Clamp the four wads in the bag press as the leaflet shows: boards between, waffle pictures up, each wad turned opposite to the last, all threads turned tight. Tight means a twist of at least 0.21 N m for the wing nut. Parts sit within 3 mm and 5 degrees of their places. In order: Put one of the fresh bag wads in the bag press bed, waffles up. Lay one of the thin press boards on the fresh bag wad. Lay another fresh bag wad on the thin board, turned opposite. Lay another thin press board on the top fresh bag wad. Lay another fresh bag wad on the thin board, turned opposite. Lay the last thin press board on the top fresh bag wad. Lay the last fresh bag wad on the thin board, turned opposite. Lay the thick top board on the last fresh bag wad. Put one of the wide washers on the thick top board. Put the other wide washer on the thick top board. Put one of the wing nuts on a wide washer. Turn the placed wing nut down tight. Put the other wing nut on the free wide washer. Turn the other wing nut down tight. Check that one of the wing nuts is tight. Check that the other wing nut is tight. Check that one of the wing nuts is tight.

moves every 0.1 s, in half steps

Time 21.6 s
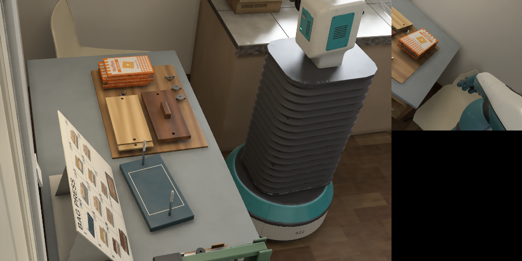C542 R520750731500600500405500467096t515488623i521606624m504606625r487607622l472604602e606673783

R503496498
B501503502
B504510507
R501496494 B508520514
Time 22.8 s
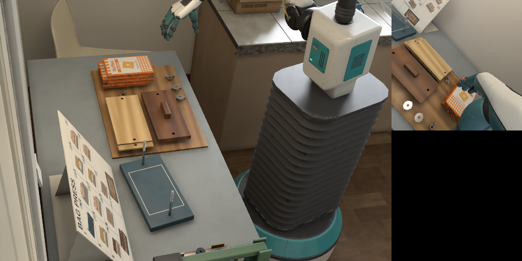C542 R518750648500600500415500447096t515488623i521606624m504606625r487607622l472604602e591672722

B523559540
B521555538
B520550535
B517542529
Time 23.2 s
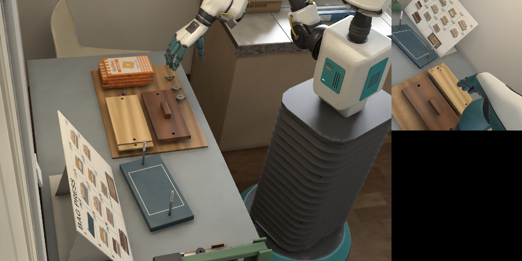C542 R524750608500600500422500438096t515488623i521606624m504606625r487607622l472604602e588673690

B514534524
B510525517
B507516511
hold
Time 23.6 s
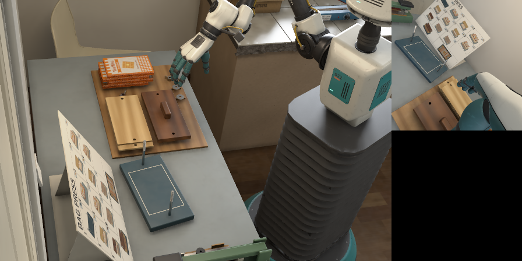C542 R528750591500600500425500434096t515488623i521606624m504606625r487607622l472604602e587673673

hold
hold
hold
hold
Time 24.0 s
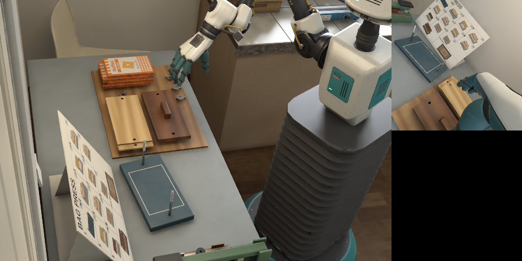C542 R527750592500600499425500434096t515488623i521606624m504606625r487607622l472604602e587673672

hold
hold
hold
hold
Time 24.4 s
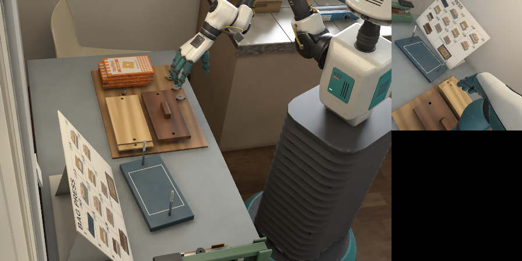C542 R527750592500600500425500434096t515488623i521606624m504606625r487607622l472604602e588673672

hold
R498492501
R492486503498502504500
R483476506497504507500
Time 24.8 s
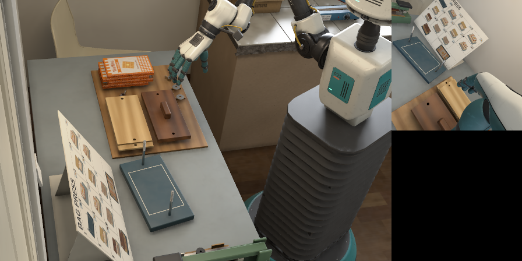C542 R526749592499600499424498435096t515488623i521606624m504606625r487607622l472604602e588673673

R474468511496504509500
R464460518495506510500
R457456522491508512500
R451450531492510514500
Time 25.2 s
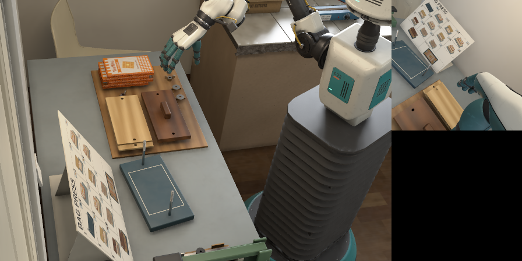C542 R517741596491599494422490439096t515488623i521606624m504606625r487607622l472604602e586677678

R443444538492514517500
R440438547490516518500
R434436557488518519500
R432438568488522519500
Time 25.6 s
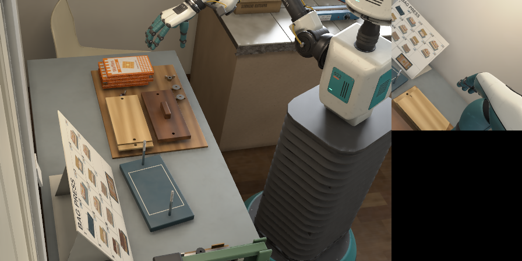C542 R503729606478597489417476450096t515488623i521606624m504606625r487607622l472604602e584686688

R428442578487526517500
R428446589488528515500
R427452602487532513500
R429464610486534511500
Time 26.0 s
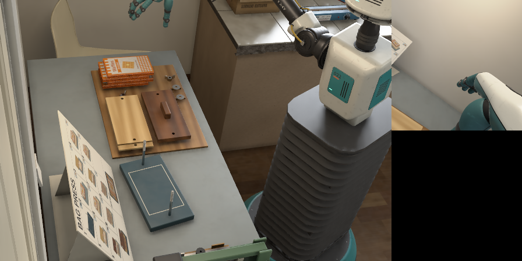C542 R487720625467593485412464470096t515488623i521606624m504606625r487607622l472604602e581700696

R431480616485536509500
R435496620484538505500
R440514620486540500500
R447532615485542495500
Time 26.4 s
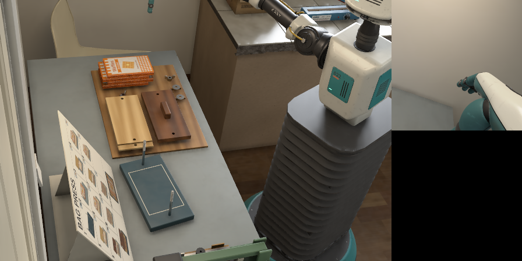C542 R473720649461591484408460499096t515488623i521606624m504606625r487607622l472604602e576720699

R452548609486542492500
R460564602484544486500
R467576598484548482500e466592464
R476586595484552477500e462594450
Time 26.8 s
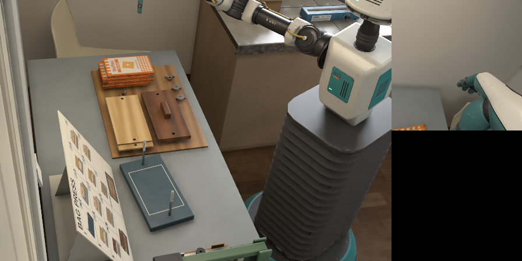C542 R465734670466593485409472532096t515488623i521606624m504606625r487607622l472604602e569738695

R487594581483556476500e458586436
R496596566485556472500e461570430
R503594543488556472500
R507584519491552475500
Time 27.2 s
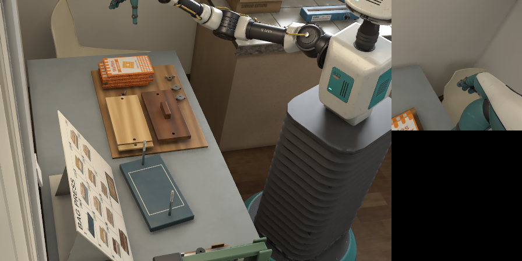C542 R463754681478596485425494566096t515488623i521606624m504606625r487607622l472604602e561753681

R508572497496546479500
R509558485499540484500
R511548472503536486500
R512538467505532485500
